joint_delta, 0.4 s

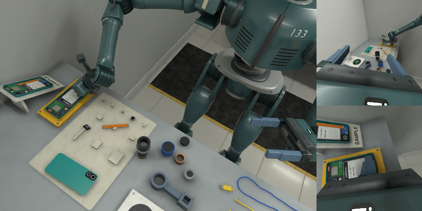R joints 62 68 -85 95 -140 94 125, 421 -538 29, -1 -69 -72, -100 1 0, 0. L joints 9 12 8 137 -103 74 -50, 402 103 276, 49 -87 -7, -83 -44 -36, 110. Torso joints 379. Base. Camera 808 -13 773, -54 -24 -81, -53 84 11

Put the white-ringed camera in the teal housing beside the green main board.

R511521507548499508473519 L501500500500500500501500 B500500500
